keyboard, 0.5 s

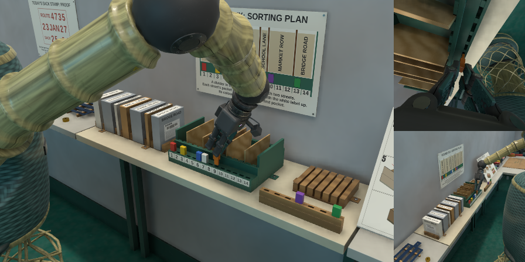R 44 479 976, -39 87 31, -64 -1 -77, 11. Base. Camera 585, -1 40 92, 100 3 0

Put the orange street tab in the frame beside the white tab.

> a1 f9 x11
